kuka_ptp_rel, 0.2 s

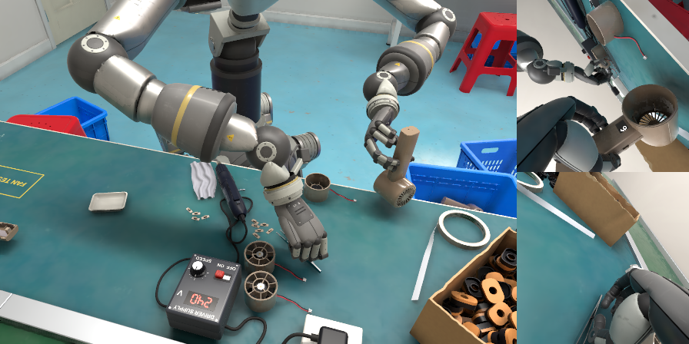R joints 97 51 -90 95 45 -47 53, 723 -221 771, 0 0 -100, 99 14 0, 3, tips 15 28 90, 15 51 91, 6 36 62, -9 34 55, -18 33 50. L joints 82 41 -85 113 -28 -36 6, 691 10 867, 98 0 -18, 0 100 0, 26, tips 13 -19 105, 20 -58 105, 5 -58 105, -8 -36 47, -18 -35 43. Torso joints 150. Camera 1040 -505 1316, -65 38 -65, 50 87 2

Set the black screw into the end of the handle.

R: PTP_REL {A1 0.02, A2 -0.01, A3 0.03, A4 -0.09, A5 0.19, A6 0.19, A7 -0.67}
R: GRIP(2.9)
L: GRIP(11.7)
